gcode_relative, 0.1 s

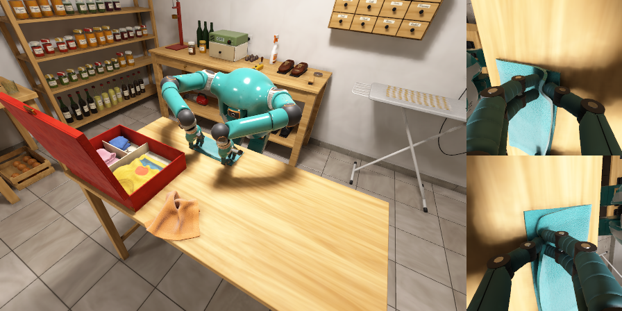R 488 -25 35, -42 -11 -90, -91 6 42, 0, tips 0 -8 145, 12 5 147, -12 4 146. L 491 168 29, -43 -3 -90, 90 -1 -43, 6, tips 0 9 143, 12 -14 146, -12 -14 146. Base. Camera 1203 565 714, -69 -36 -63, -50 86 5

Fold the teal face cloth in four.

T1 G91 G1 X0.1 Y0.1 Z0.7 A0.4 B0.0 C0.0 S17.9
T1 M100 (thumb) 0.0 -10.0 2.0
T1 M100 (index) 0.0 9.2 2.0
T1 M100 (middle) 0.0 10.2 1.0
T2 G91 G1 X0.0 Y0.0 Z0.0 A0.0 B0.0 C0.0 S35.3
T2 M100 (thumb) 0.0 -3.6 0.8
T2 M100 (index) 0.0 1.7 0.1
T2 M100 (middle) 0.0 1.6 0.2
